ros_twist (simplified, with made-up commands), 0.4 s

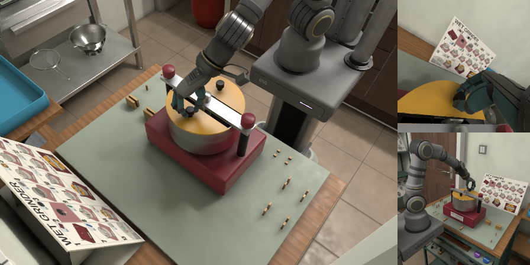R 512 -63 237, 2 2 -100, 87 -49 1, 14, tips 13 25 105, 20 52 106, 6 52 105. Base. Camera 879 273 828, -45 -38 -81, -65 76 0

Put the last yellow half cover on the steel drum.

twist: {linear: {x: 0.000, y: 0.000, z: 0.000}, angular: {x: 0.00, y: 0.00, z: 0.00}}
gripper: {position: 0.022}
thumb: {thumb_x: -0.006, thumb_y: -0.051, thumb_z: 0.014}
index: {index_x: 0.004, index_y: 0.037, index_z: 0.012}
middle: {middle_x: 0.001, middle_y: 0.026, middle_z: 0.008}
cmd_vel: {linear: {x: 0.000, y: 0.000}, angular: {z: 0.000}}
